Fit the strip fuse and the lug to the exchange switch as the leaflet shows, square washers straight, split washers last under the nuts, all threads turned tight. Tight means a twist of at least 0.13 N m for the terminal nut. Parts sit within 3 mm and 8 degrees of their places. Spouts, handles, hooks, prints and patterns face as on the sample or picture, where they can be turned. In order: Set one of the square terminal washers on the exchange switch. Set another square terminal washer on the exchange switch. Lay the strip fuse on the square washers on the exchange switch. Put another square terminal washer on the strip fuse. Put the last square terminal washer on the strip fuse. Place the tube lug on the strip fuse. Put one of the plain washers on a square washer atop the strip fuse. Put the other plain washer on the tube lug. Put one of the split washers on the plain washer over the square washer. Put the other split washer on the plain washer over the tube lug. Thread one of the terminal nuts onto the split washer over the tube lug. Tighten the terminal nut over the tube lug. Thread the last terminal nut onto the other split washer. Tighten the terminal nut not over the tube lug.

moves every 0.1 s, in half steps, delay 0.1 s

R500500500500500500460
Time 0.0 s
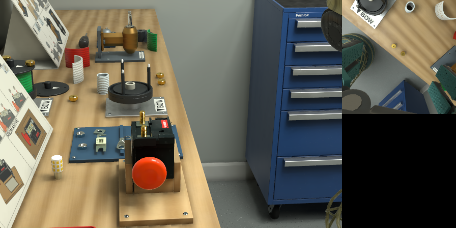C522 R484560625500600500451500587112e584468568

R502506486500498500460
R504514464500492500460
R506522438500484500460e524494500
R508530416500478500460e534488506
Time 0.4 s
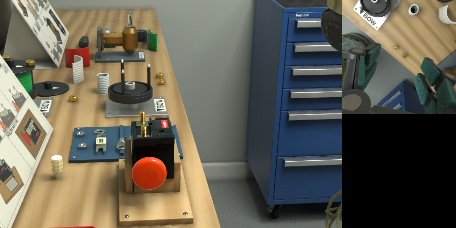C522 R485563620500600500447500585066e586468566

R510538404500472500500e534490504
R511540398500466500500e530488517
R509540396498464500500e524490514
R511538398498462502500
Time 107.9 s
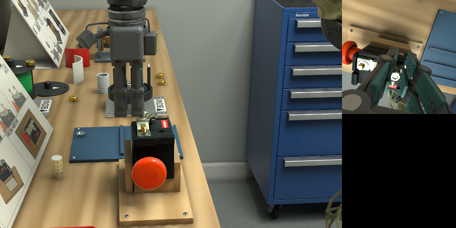C522 R482595490500600499507501600016e541486582

R509500520504610499500e570472449
R513500516504608499500e572476445
R510500512502578498500
R505498505502536500500
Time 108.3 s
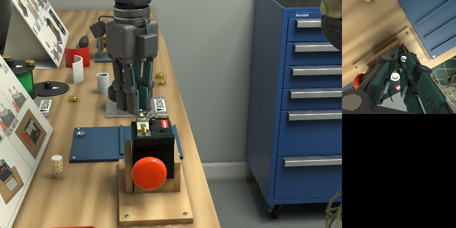C522 R484595494500600499571501570016e555479572

hold
hold
R500500500500500500510
R500500500500500500509
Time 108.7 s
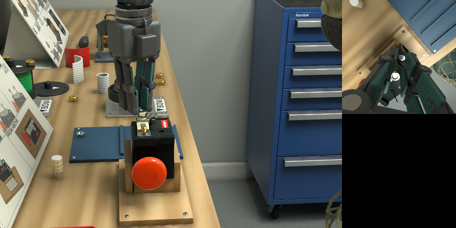C522 R485595495500600500582500558016e559478569

hold
hold
R498498498500490500500
R493498493500448500500
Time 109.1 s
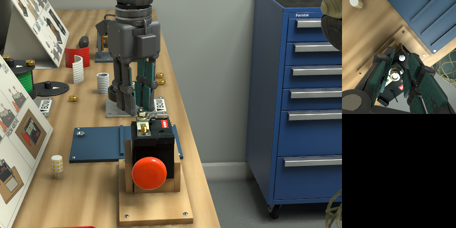C522 R485595495500600500581500558025e559478569

R488500486500408500500
R489502482500392500500e429528549
R493500481500390500500e429532547
R497498479500390500500e434532542
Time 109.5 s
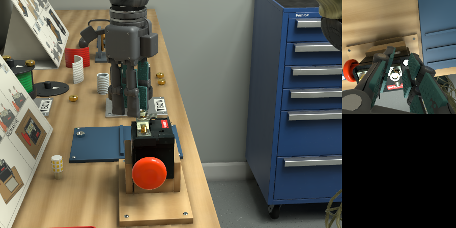C522 R482595491500600500527500596025e548482576

R504498478500390500500e439534536
R506500479500392500500e443536535
R510500479498392500500e448538532
R515500482498390500500e452536530
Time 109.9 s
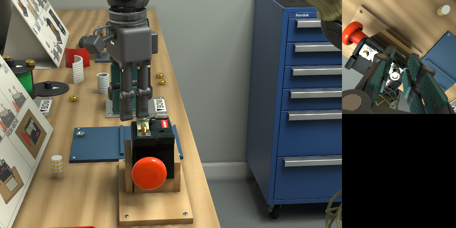C522 R483595487500600500447500585025e535490585

R516500489500400500500e457532527
R509500493500440502500e475520516
hold
hold
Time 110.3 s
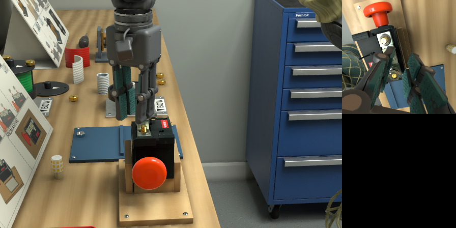C522 R485595484500600500409500542025e526496590

hold
R502500500500500498475
hold
hold
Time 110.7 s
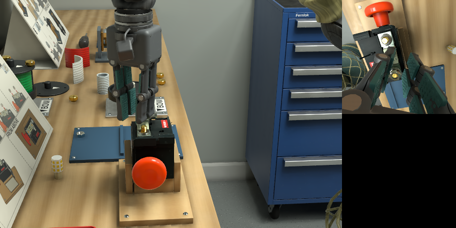C522 R486595484500600500409500542017e526496590

hold
R498498500500512500500
R491500505500552500500
R486500510500590500500
